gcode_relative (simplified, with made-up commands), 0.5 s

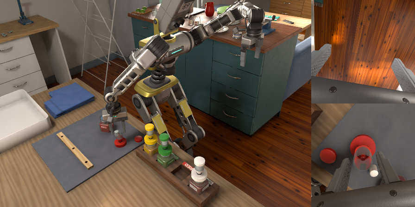R 189 -481 91, 0 0 -100, -50 -87 0, 46. L 475 140 332, 0 0 -100, 0 100 0, 110. Base. Camera 1089 -933 894, -66 51 -56, 65 76 -8

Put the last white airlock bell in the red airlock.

T1 G91 G1 X-59.8 Y20.1 Z-1.1 A0.1 B0.3 C13.6 S35.2
